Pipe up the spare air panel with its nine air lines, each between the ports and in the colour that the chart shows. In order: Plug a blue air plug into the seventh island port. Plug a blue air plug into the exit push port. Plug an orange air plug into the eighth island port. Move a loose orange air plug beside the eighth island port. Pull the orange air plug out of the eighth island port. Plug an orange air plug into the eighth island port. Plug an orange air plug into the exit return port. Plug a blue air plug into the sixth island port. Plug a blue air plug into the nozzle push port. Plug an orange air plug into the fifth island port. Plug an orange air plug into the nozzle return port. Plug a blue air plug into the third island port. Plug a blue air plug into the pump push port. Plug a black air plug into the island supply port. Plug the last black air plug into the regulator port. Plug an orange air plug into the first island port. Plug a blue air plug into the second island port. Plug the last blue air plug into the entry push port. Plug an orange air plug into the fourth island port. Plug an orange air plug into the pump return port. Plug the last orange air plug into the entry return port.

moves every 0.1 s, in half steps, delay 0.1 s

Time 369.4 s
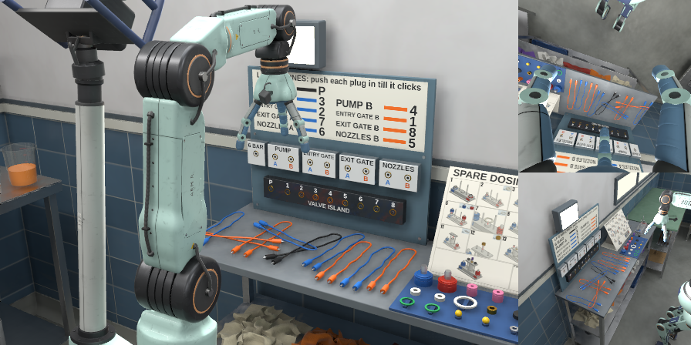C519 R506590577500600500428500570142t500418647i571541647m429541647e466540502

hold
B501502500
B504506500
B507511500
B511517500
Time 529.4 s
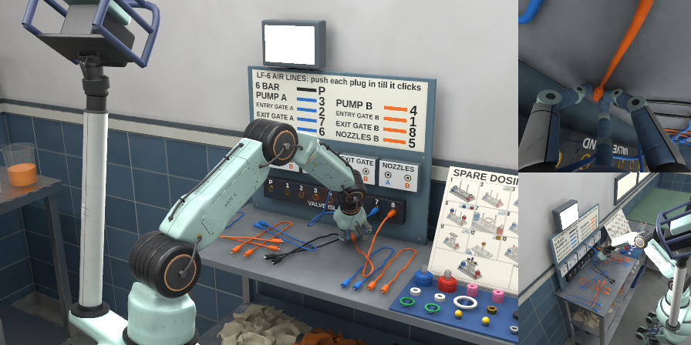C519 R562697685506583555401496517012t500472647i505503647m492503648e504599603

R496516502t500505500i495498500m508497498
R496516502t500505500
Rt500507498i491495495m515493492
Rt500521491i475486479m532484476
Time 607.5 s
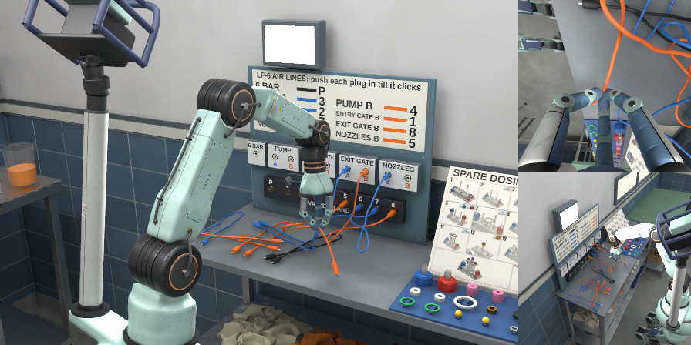C519 R535668640506599488591500542000t500486647i506502649m495502649e480572588

hold
hold
hold
hold
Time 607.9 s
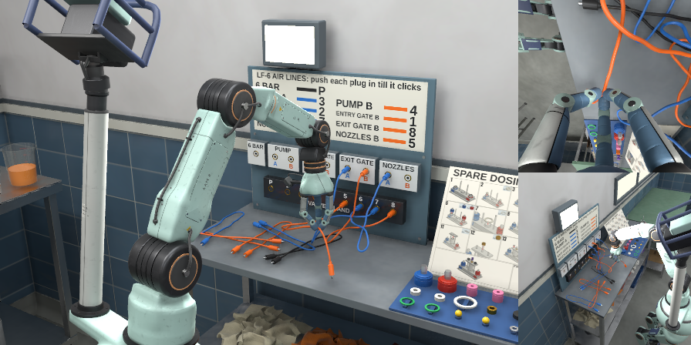C519 R535668640506599488591500542000t500486647i506502649m495502649e480572588

hold
hold
hold
hold
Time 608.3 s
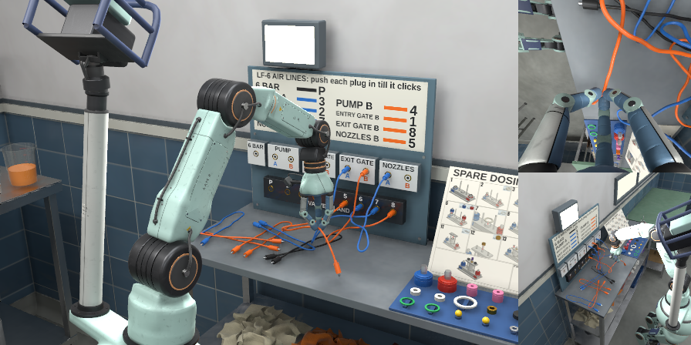C519 R535668640506599488591500542000t500486647i506502649m495502649e480572588

hold
hold
hold
hold
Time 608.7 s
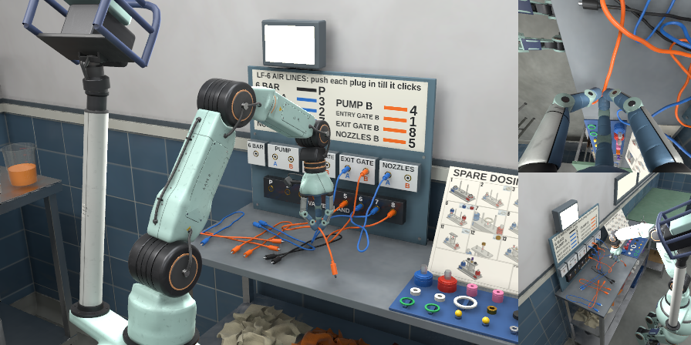C519 R535668640506599488591500542000t500486647i506502649m495502649e480572588

hold
hold
hold
hold
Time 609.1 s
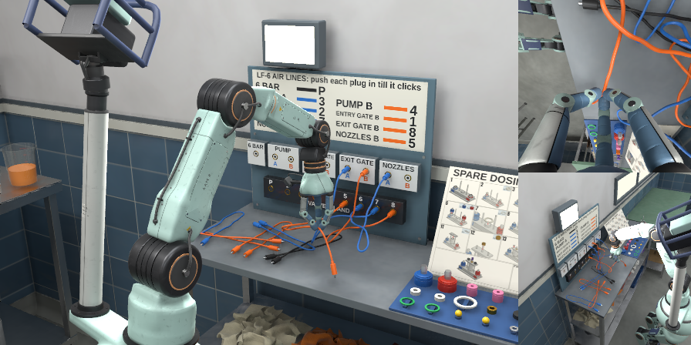C519 R535668640506599488591500542000t500486647i506502649m495502649e480572588

hold
hold
hold
hold
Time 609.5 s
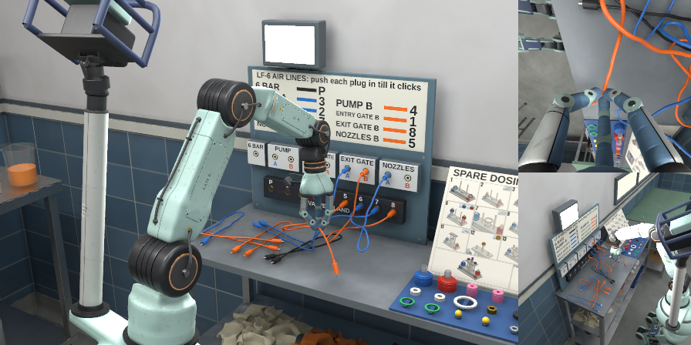C519 R535668640506599488591500542000t500486647i506502649m495502649e480572588

hold
hold
hold
hold
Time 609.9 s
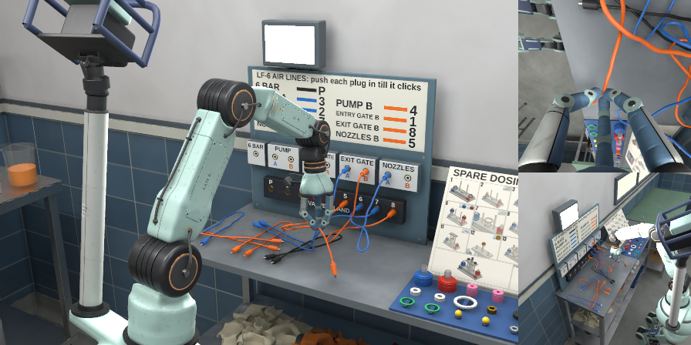C519 R535668640506599488591500542000t500486647i506502649m495502649e480572588

hold
hold
hold
hold
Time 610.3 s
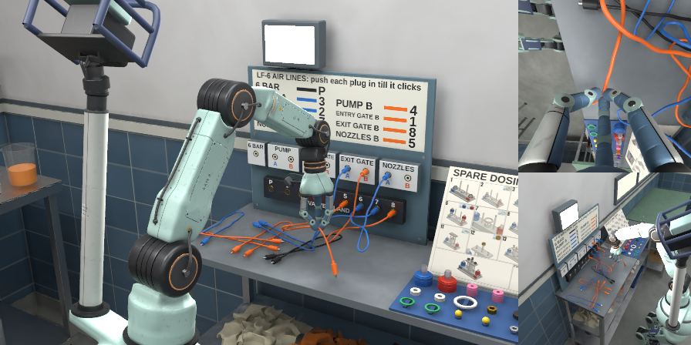C519 R535668640506599488591500542000t500486647i506502649m495502649e480572588

R500502500
R505512493
R511526489
R517540486500500498500
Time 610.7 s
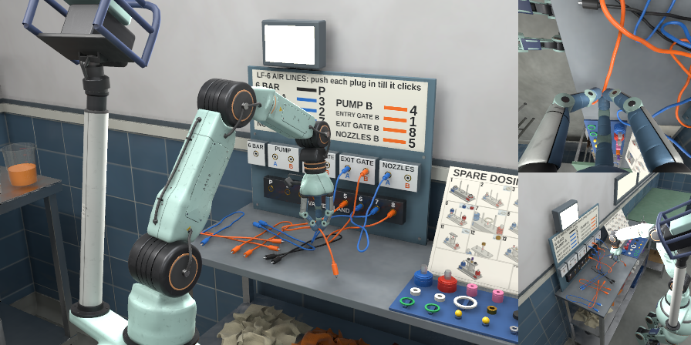C519 R536670639506599488591500542000t500486647i506502649m495502649e481572589

R517548488
R512552495
R508552501
R507552511
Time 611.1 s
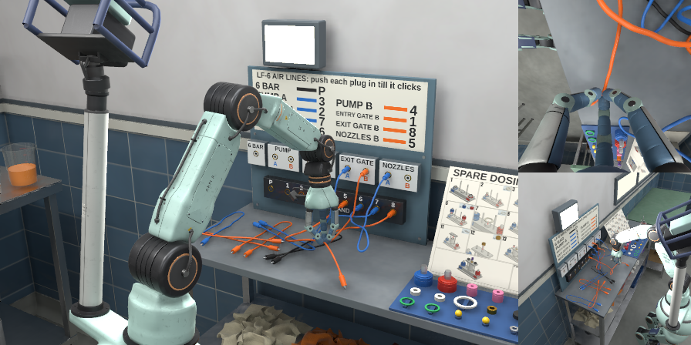C519 R539681638506599487591500542000t500486647i506502649m495502649e485576592

R506550517
R504552522
R500548522
R498538518
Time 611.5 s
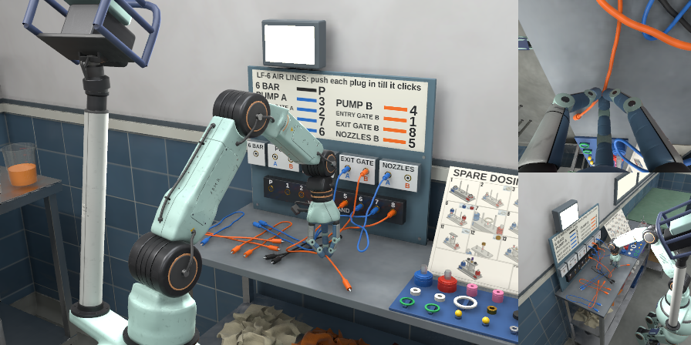C519 R540691641506599487591500542000t500486647i506502649m495502649e488580596

R495524513
R497512508
hold
hold
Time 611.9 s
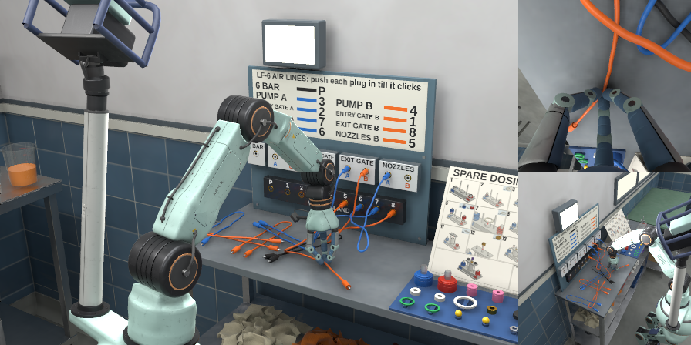C519 R540697644507599487591499542000t500486647i506502649m495502649e490584600

hold
hold
hold
hold
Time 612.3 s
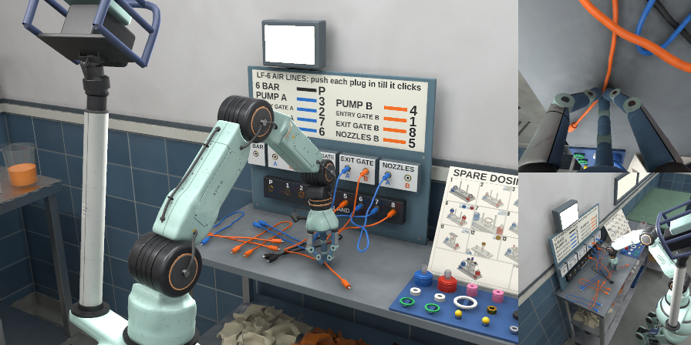C519 R540697644507599488591499542000t500486647i506502649m495502649e490584600

Rt500501498i492497495m507497495
Rt500496499i503503501m497503501
Rt500496499
Rt500495499i503503500m497503500
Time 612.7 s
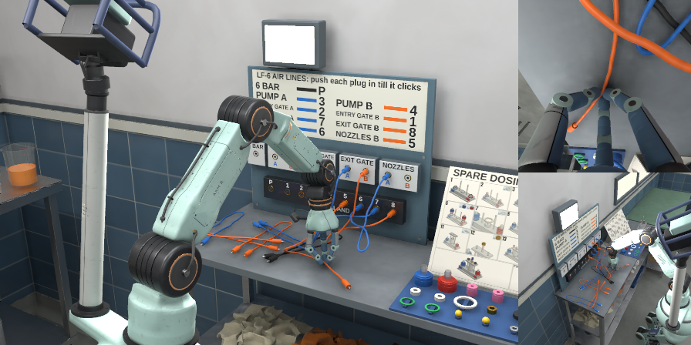C519 R540697644507599488591499542005t500483646i507503649m493503649e490584600

Rt500494499i503502500m497503500
Rt500493500i502501500m497502500
Rt500492501i500500499m499500499
Rt500491501m501499498
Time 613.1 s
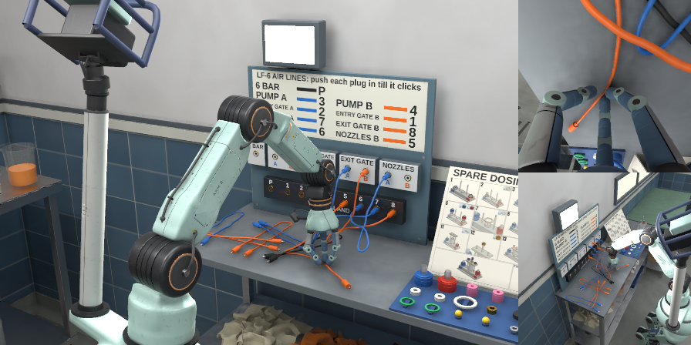C519 R540697644507599488591499542013t500477646i510505650m491506649e490584600

Ri498499498
Rt500496500i498499498m502499498
Ri498499498
Ri498499498
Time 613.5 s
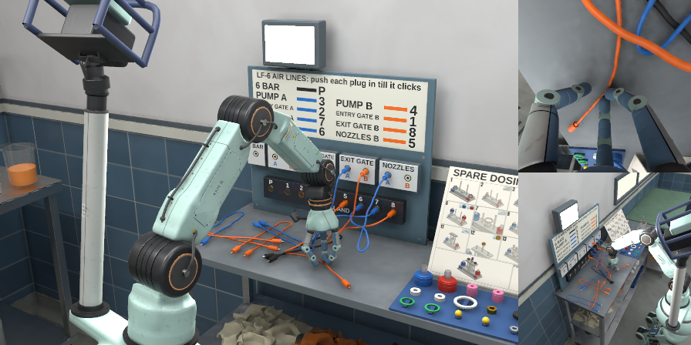C519 R540697644507599488591499542017t500469647i508504648m492505647e490584600

R500498500
R502486498498500500500
R503474494494500499500
R510466479485502493500
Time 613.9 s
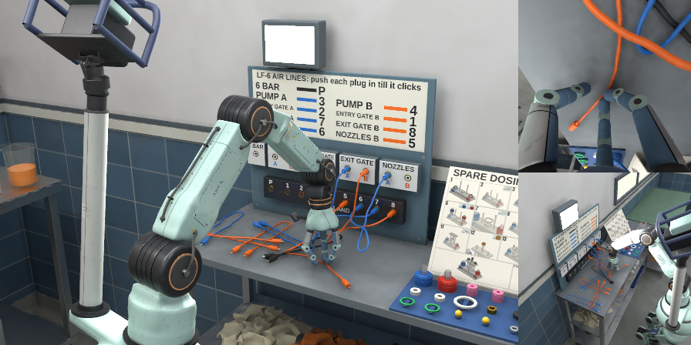C519 R540695644507599486591500542016t500468646i507503646m492504647e489583599

R518462464477504488500
R525470447472506485500
R529480435470510483500
R531492428470512483500
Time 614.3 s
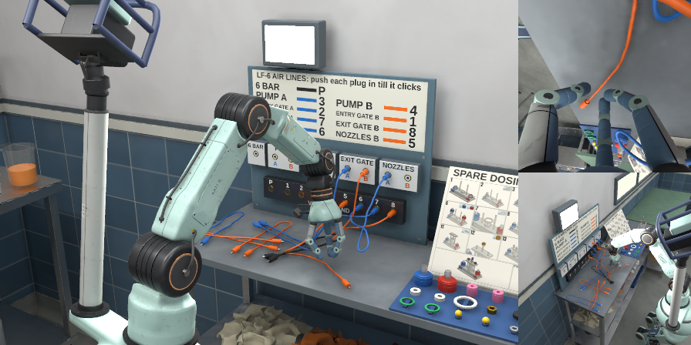C519 R544688636513595472592499540016t500468646i507503646m492504647e488582598

R529502429472512485500
R525512433474510487500
R522520443477510488500
R514524464485506493500
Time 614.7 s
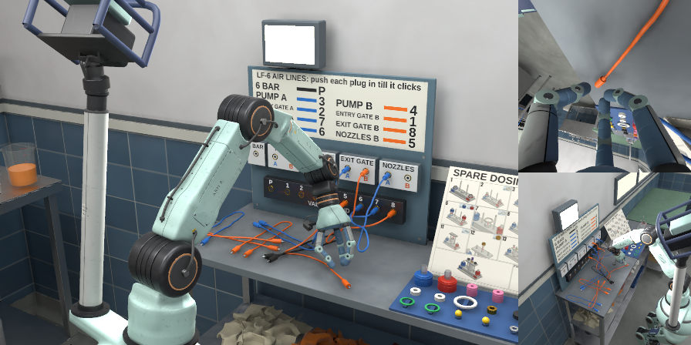C519 R551688618520584450595496532016t500468646i507503646m492504647e492585599

R507520485
R500512496
hold
hold
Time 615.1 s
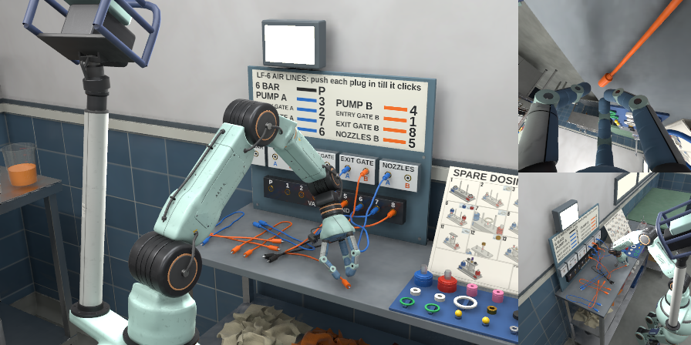C519 R552692615521582447595495530016t500468646i507503646m492504647e493586600

hold
R503502508500502500500
R503506512500506498500
R503512510
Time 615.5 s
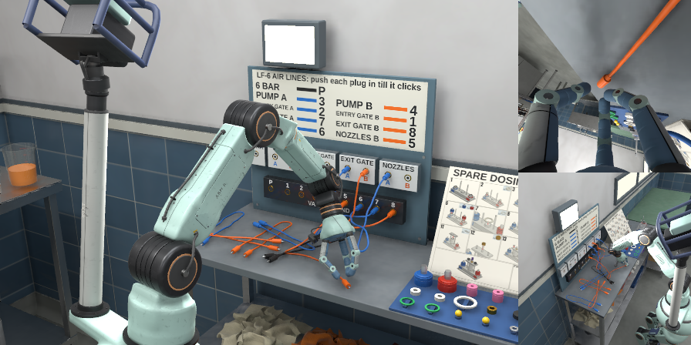C519 R552692616520582446596495529016t500468646i507503646m492504647e493587600

R500516504
R498520500
R498520498
R498520500
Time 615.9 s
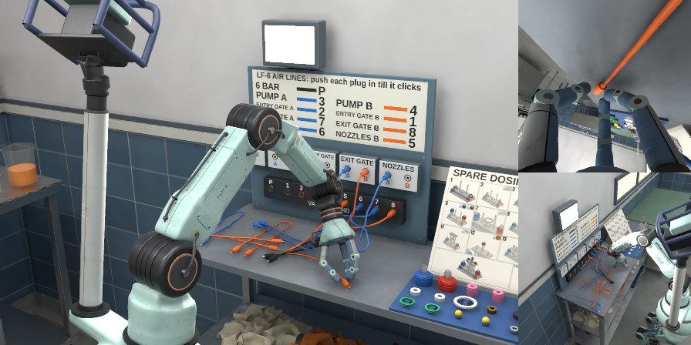C519 R552696617520582446596494527016t500468646i507503646m492504647e495590602

R498520500
R500514500
R500510500i499499499
Rt500498501i498499499
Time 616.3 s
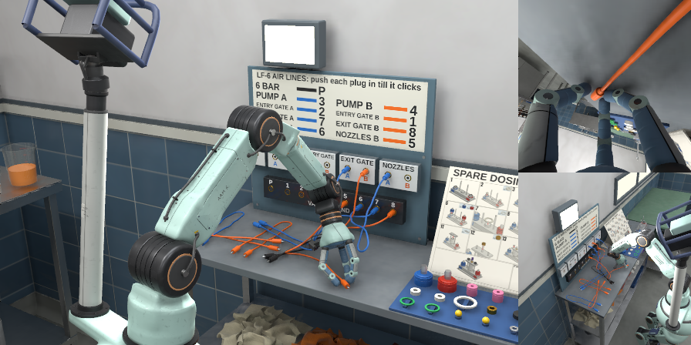C519 R552698617520582446596495528015t500469646i506504645m492504647e495591603

hold
Ri499499500
hold
hold
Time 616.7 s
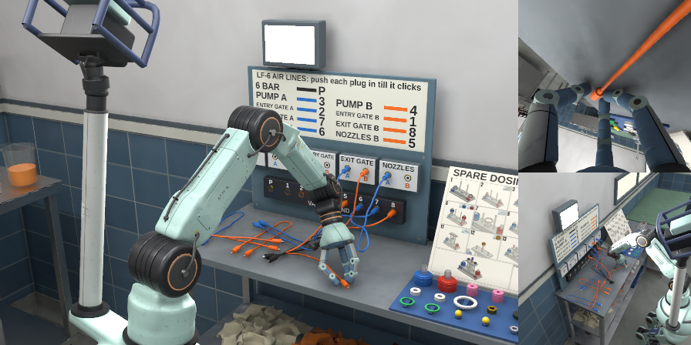C519 R552698617520581445596495528014t500469646i505503646m492504647e495591603

hold
Rt500503501i498499501m505498500
hold
Rt500503501
Rt500505500
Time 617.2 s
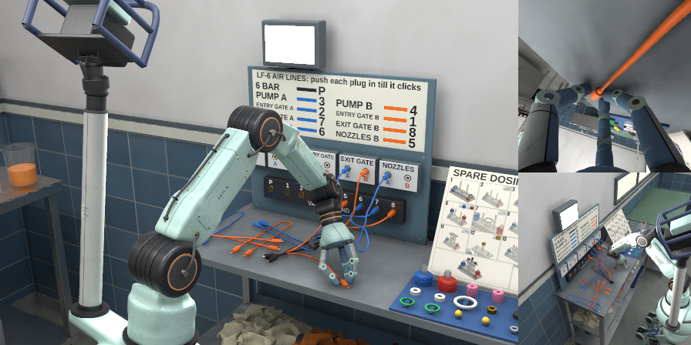C519 R552698617520582445596495528013t500470646i505503647m492504648e495591603

hold
Rt500505500
Rt500505500
Rt500505500
R504510500t500505500
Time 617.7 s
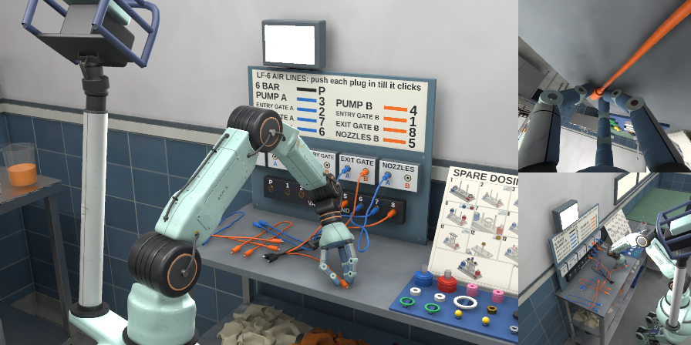C519 R551698617519582445596496528011t500473647i504503647m492503649e495591603

Rt500506500
Rt500513495i484490489m520490487
Rt500525487i470482473m534482470
Rt500533478i461478456m542477453
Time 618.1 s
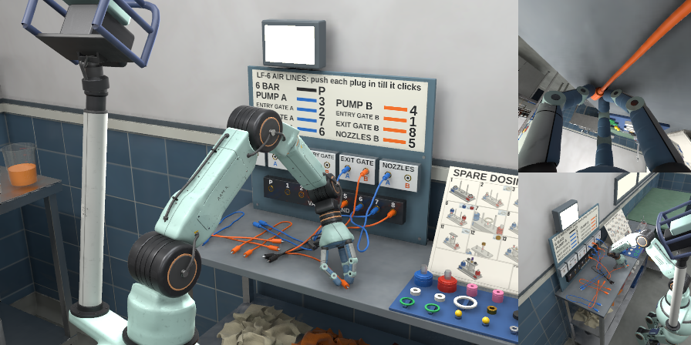C519 R551698617519582445596495527008t500477647i504503647m493503648e495591603

Rt500532480m541479455
R500508500
Rm542478455
hold
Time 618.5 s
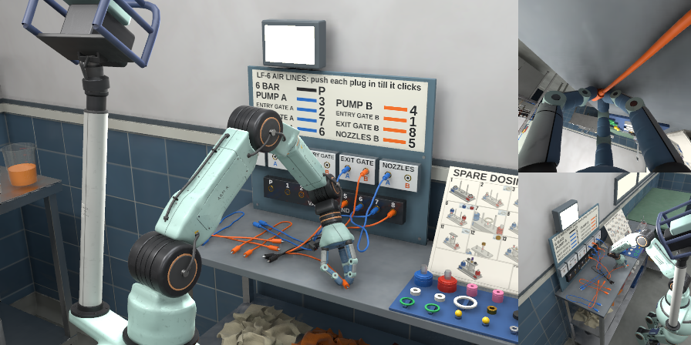C519 R552698617520582446596495528004t500480644i502503646m493501647e495591603

R500508498
hold
hold
R500488500
R502464500500498500500
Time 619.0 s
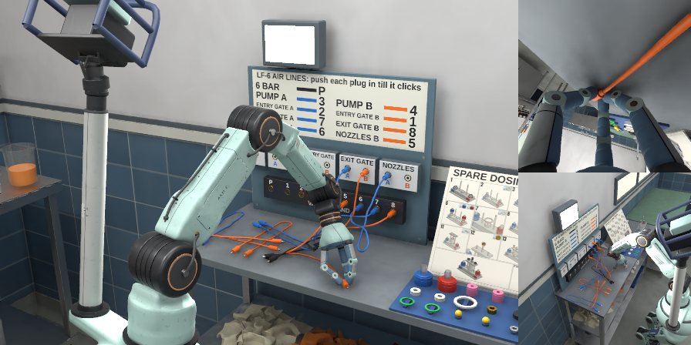C519 R551697617520582446596495528004t500480644i503503646m494501648e495590603

R510430495500494500500t500527484i465478461m540479458
R517408490498486502500t500522489i469481471m535482468
R523402490496468502500t500521490i471482473m534483471
R527406493496448502500
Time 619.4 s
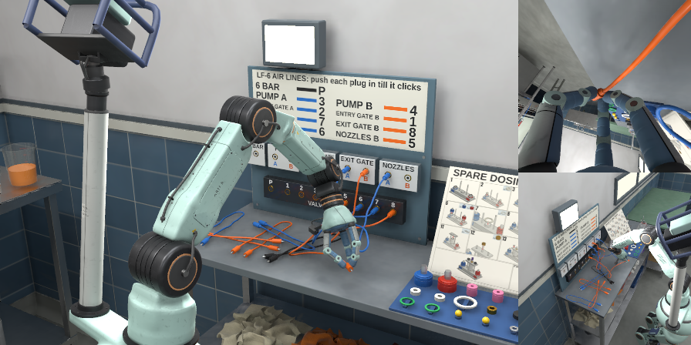C519 R554682616524581447593496536004t500480645i503503646m494501648e491584598

R528418495496436502500
R528428499496428502500
R526436503498424502500
R523440508498424502500
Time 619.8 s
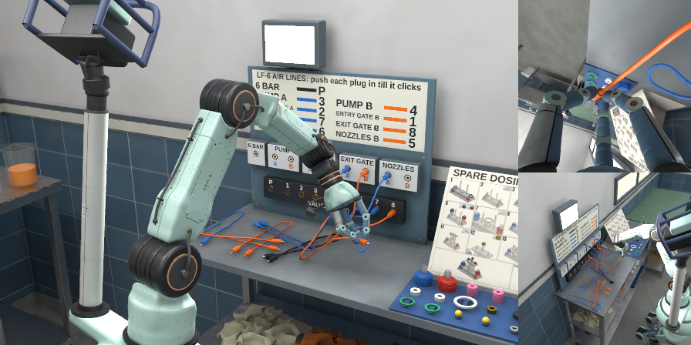C519 R562664615548581466559499581005t500479645i503502646m494501648e479569584

R522442516498426502500t500523488i469481470m535482468
R522446522498430502500i469482471m534483469
R523454526500434502500t500522488i470482472m533483470
R525458528500436502500
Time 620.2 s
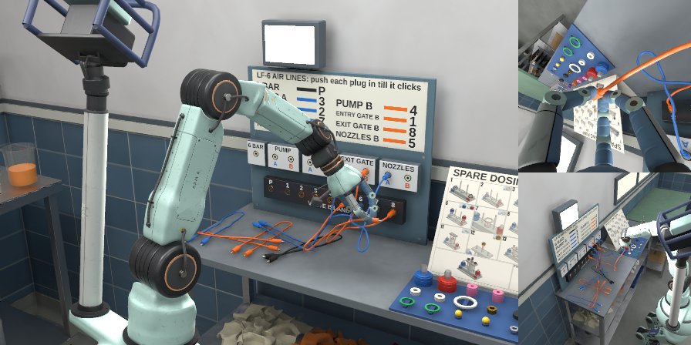C519 R566653620557582491516500599004t500479645i503502646m494501648e473564576

R525466528500442500500t500523488i469481470m535483468
R525472528500446500500i469482471m534483469
R523480528500448500500t500522489i470482472m534483470
R521486526500452500500
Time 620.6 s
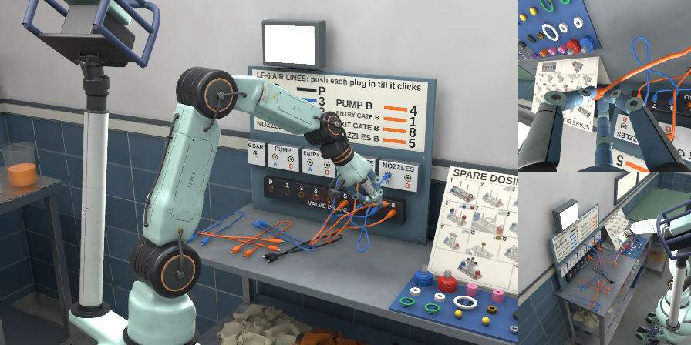C519 R572646627554582518469500595004t500479645i503502646m494501648e472562571

R519492524498452500500
R517496524498452500500
R517498526500450500500
R517498530500448500500
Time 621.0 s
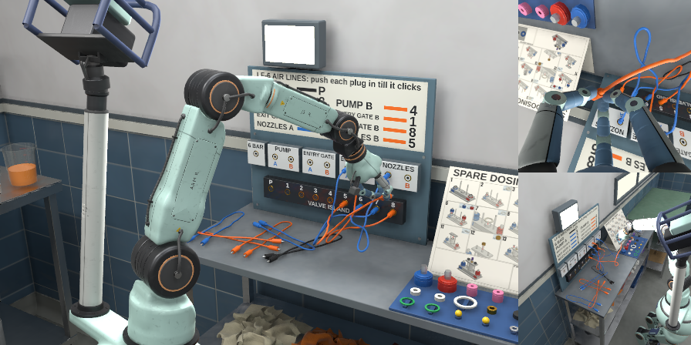C519 R575644634545582535438500579004t500479645i503502646m494501648e477564572

R522498540502444500500t500523488i469481470m535483468
R530498553502444500500i469482471m534483469
R544504572500460500500t500525486i467480467m537482465
R553510587500480500500t500528484i465479462m539480460
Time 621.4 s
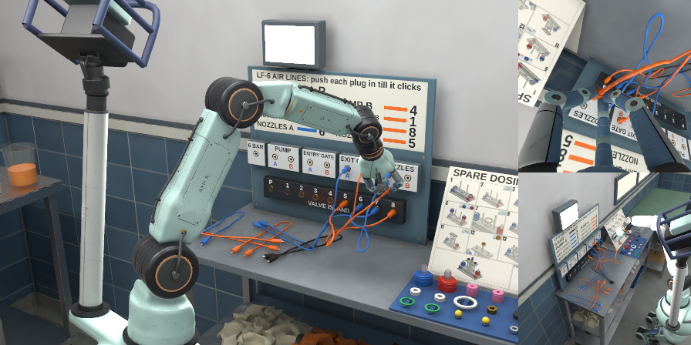C519 R582644645529582549414500551004t500479645i503502646m494501648e489571577

R556512591t500530481i462478457m542479454
R550510579
R536508555502500498500
R521504530t500529482
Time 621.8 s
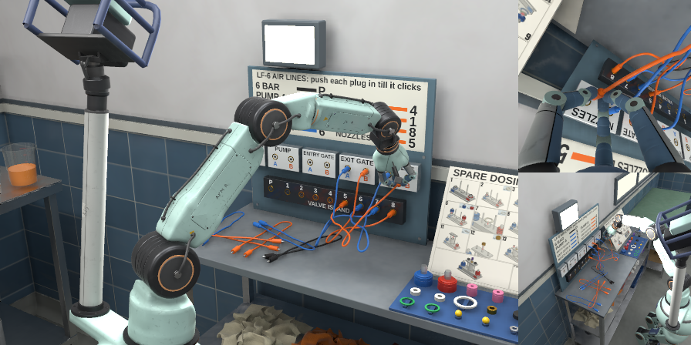C519 R592646662527583550412500548004t500480644i503503646m494501648e502584587

R507500513t500527484i464478461m540480458
Rt500522489i469481470m535482468
Rt500520490i471482472m533483470
R500500500
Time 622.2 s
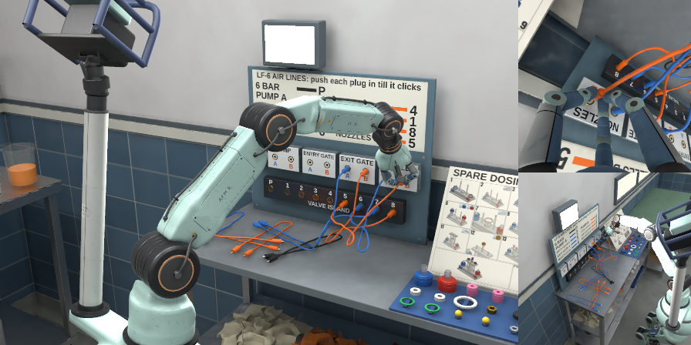C519 R593646664527582550412500548004t500480645i503503646m494501648e503586588

R502500502
R505498506498494500500
R509498509498490502500
R511498511498492502500
